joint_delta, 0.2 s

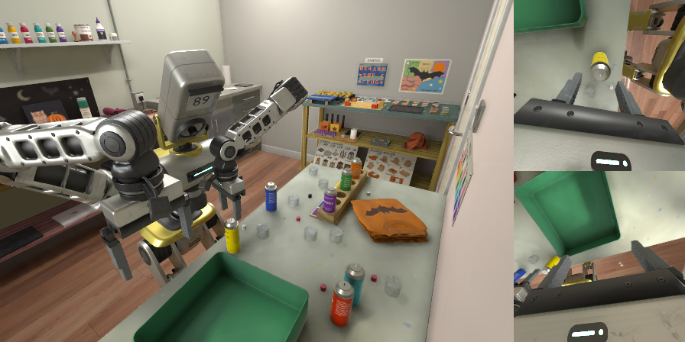R joints -10 134 33 101 -44 96 -150, 358 -298 312, 0 0 -100, 0 -100 0, 110. L joints 134 12 -100 127 -53 67 2, 218 2 161, 0 1 -100, -98 19 0, 62. Torso joints 316. Base. Camera 718 -447 632, -58 68 -45, 77 64 -4

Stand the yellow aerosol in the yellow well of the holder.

R500500500500500500500500 L495497495503491489505500
